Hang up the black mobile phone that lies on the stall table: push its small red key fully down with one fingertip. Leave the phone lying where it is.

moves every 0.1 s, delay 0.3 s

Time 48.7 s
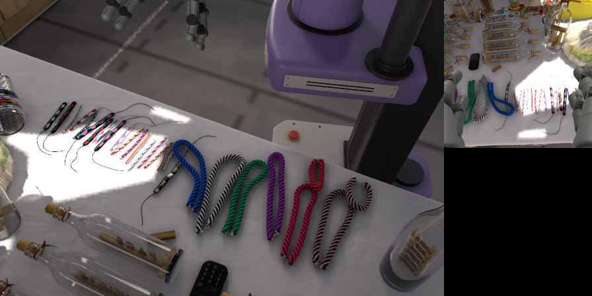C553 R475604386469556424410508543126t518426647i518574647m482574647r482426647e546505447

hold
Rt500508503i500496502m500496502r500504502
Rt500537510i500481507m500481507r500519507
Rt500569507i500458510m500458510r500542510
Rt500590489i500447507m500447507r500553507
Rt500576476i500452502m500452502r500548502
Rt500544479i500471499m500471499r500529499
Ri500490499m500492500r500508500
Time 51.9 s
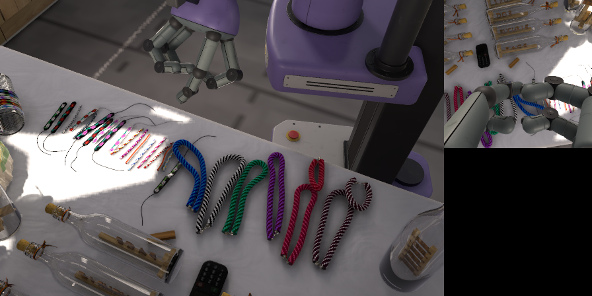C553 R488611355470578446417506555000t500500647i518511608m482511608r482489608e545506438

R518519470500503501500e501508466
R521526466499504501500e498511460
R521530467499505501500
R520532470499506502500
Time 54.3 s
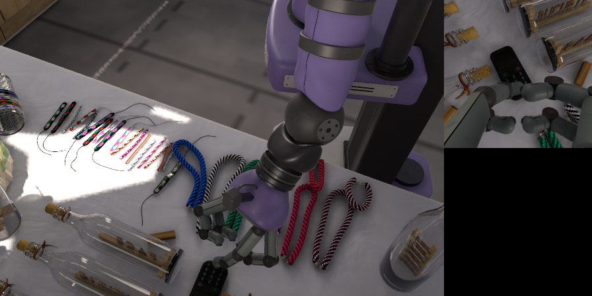C553 R501654314452575454431500573000t500500647i518511608m482511608r482489608e541535382

R499500500
R497500498
R496501496
R497501496
R497500496
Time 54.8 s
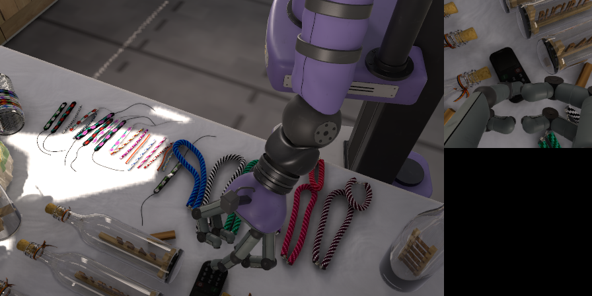C553 R500655313452575454431500572000t500500647i518511608m482511608r482489608e540535382

R496500496
R496500496
R496500497
R497501497
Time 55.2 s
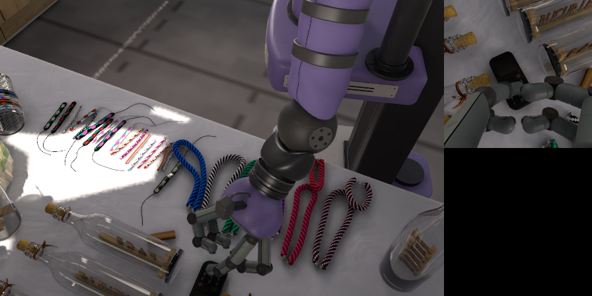C553 R498655312452575454431500573000t500500647i518511608m482511608r482489608e540536381

R496501496
R496501496
R497501497
R497502497
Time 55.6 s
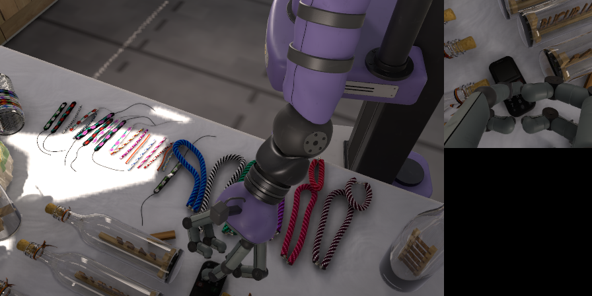C553 R497656310452575454431500572000t500500647i518511608m482511608r482489608e539537380

R497503497
R498503498
R499503498
hold
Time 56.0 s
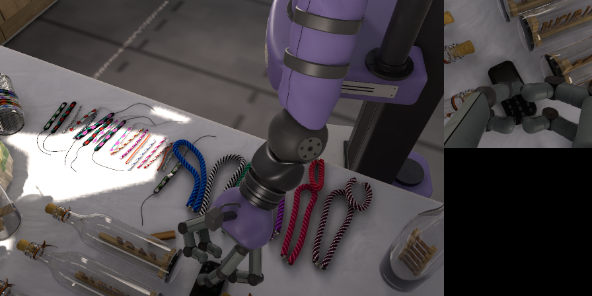C553 R495656308452575454431500573000t500500647i518511608m482511608r482489608e539539379

R500502500
R500503500
R499503499
R499503500
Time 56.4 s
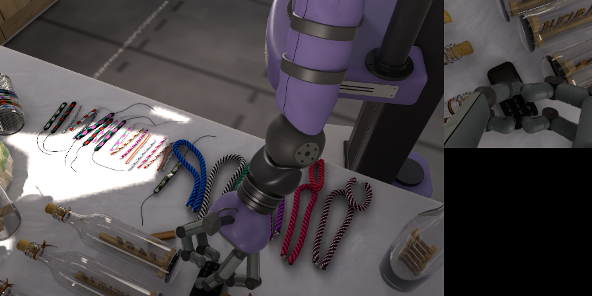C553 R495658308452575454431500573000t500500647i518511608m482511608r482489608e538540378

R499504500
R500500500t500498501
hold
hold
